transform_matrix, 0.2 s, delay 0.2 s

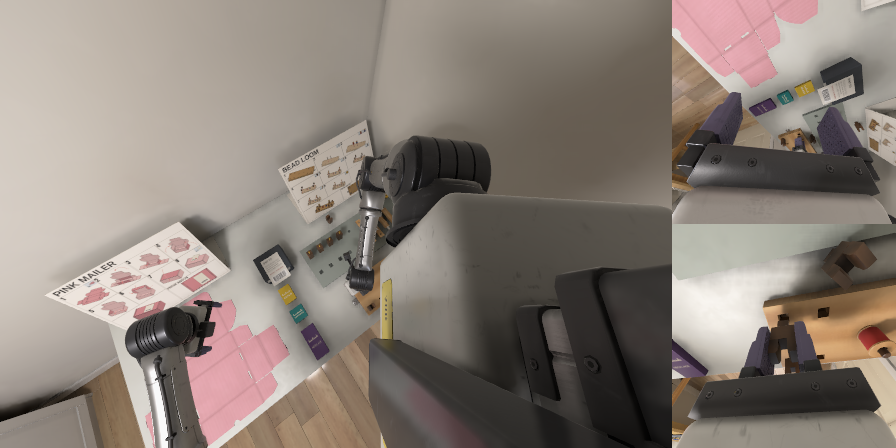R 89 -158 72, 0 0 -100, -78 -63 0, 27. L 498 5 328, 0 0 -100, 0 -100 0, 94. Base. Head -86 69. Camera 164 -56 975, 3 -36 -93, -100 -7 0
right matrix: 0.632 -0.775 -0.001 0.089 -0.775 -0.632 0.002 -0.158 -0.003 0.000 -1.000 0.072; gripper: 0.027
left matrix: 1.000 0.001 0.000 0.498 0.001 -1.000 0.000 0.005 0.000 0.000 -1.000 0.328; gripper: 0.094
base: 0.000 0.000 0.000
head: -1.502 1.200

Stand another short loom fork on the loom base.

right matrix: 0.632 -0.775 -0.001 0.090 -0.775 -0.632 0.003 -0.158 -0.003 -0.001 -1.000 0.064; gripper: 0.001
left matrix: 1.000 0.000 0.000 0.497 0.000 -1.000 0.000 0.004 0.000 0.000 -1.000 0.328
